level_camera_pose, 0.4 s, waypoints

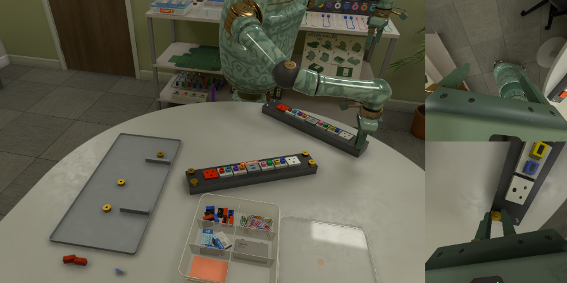R 532 712 931, 0 100 0, 25 0 97, 22. L 718 530 1430, 0 100 0, -66 0 -75, 110. Base. Camera 763, 1 61 80, 100 -1 0
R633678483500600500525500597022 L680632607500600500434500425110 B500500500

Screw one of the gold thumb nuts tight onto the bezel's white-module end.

R633678483500600500504500600035 L680632608
